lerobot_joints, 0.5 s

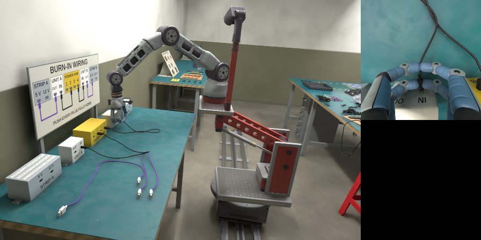R joints -33 56 78 4 51 -53, 820 369 36, -10 0 -99, 11 99 -1, 0, tips 18 -7 132, 18 6 132, -18 9 128, -18 -11 129. Torso joints 409. Base. Camera 401 1726 570, 5 -94 -34, -99 -8 6
{"j1.pos": -33.1, "j2.pos": 55.7, "j3.pos": 77.7, "j4.pos": 4.4, "j5.pos": 51.5, "j6.pos": -53.5, "grip.pos": 0, "thumb_x.pos": 18.1, "thumb_y.pos": -6.6, "thumb_z.pos": 132.2, "index_x.pos": 18.4, "index_y.pos": 6.0, "index_z.pos": 131.8, "middle_x.pos": -18.4, "middle_y.pos": 9.2, "middle_z.pos": 128.2, "ring_x.pos": -18.4, "ring_y.pos": -11.3, "ring_z.pos": 129.1, "t1.pos": 409.4, "forward.pos": 0.0, "left.pos": 0.0, "turn_left.pos": 0.0}

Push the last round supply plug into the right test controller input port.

{"j1.pos": -32.5, "j2.pos": 56.8, "j3.pos": 75.2, "j4.pos": 4.3, "j5.pos": 52.8, "j6.pos": -54.1, "grip.pos": 0, "thumb_x.pos": 18.3, "thumb_y.pos": 12.3, "thumb_z.pos": 115.7, "index_x.pos": 18.4, "index_y.pos": -22.1, "index_z.pos": 106.9, "middle_x.pos": -18.4, "middle_y.pos": -13.7, "middle_z.pos": 111.2, "ring_x.pos": -18.4, "ring_y.pos": 14.0, "ring_z.pos": 111.0, "t1.pos": 409.3, "forward.pos": 0.0, "left.pos": 0.0, "turn_left.pos": 0.0}
